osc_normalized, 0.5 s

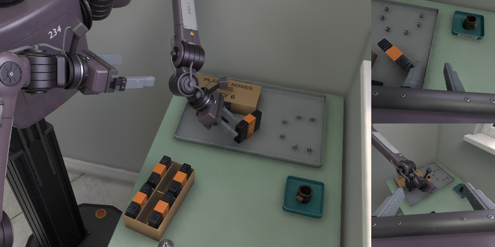R 327 65 478, 29 86 -42, 96 -26 13, 110. L 436 348 129, 63 32 -71, 44 -90 -1, 40. Base. Camera 832 -454 1052, -40 57 -72, 82 58 0

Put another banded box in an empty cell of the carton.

[0.004, -0.002, -0.001, 0.000, 0.000, 0.000, -1.00, -0.003, 0.166, 0.000, 0.003, -0.006, 0.434, 0.28, 0.000, 0.000, 0.000]
